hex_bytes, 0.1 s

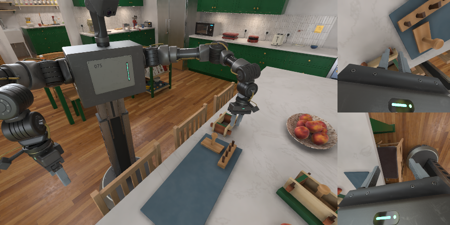R -371 494 333, 13 99 -9, -84 16 52, 80. L 370 551 702, -10 99 -12, -98 -11 -15, 23. Base. Camera 667, 0 56 83, 100 -1 0

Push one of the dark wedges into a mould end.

80080080080080080045389786D81F8317CE690C94800800800
